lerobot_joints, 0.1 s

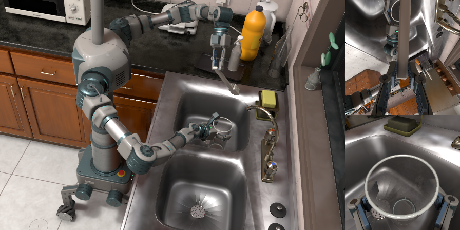R joints 82 43 -103 105 11 -22 -107, 602 -53 6, 67 61 -42, 68 -74 1, 89. L joints 103 33 -68 89 -66 79 121, 519 30 303, 9 -66 -75, 84 -35 41, 21. Torso joints 347. Base. Camera 468 -1264 1325, -6 68 -73, 98 18 8
{"right_j1.pos": 82.3, "right_j2.pos": 43.1, "right_j3.pos": -102.7, "right_j4.pos": 104.9, "right_j5.pos": 11.2, "right_j6.pos": -22.1, "right_j7.pos": -106.7, "right_grip.pos": 93, "left_j1.pos": 102.8, "left_j2.pos": 33.3, "left_j3.pos": -67.9, "left_j4.pos": 88.7, "left_j5.pos": -66.0, "left_j6.pos": 78.7, "left_j7.pos": 121.2, "left_grip.pos": 22, "t1.pos": 346.6, "forward.pos": 0.0, "left.pos": 0.0, "turn_left.pos": 0.0}

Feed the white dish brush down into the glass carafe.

{"right_j1.pos": 82.3, "right_j2.pos": 43.1, "right_j3.pos": -102.7, "right_j4.pos": 104.9, "right_j5.pos": 11.3, "right_j6.pos": -22.1, "right_j7.pos": -106.6, "right_grip.pos": 82, "left_j1.pos": 101.4, "left_j2.pos": 32.4, "left_j3.pos": -67.1, "left_j4.pos": 87.1, "left_j5.pos": -65.3, "left_j6.pos": 74.0, "left_j7.pos": 126.6, "left_grip.pos": 0, "t1.pos": 346.7, "forward.pos": -0.1, "left.pos": -0.1, "turn_left.pos": 0.0}
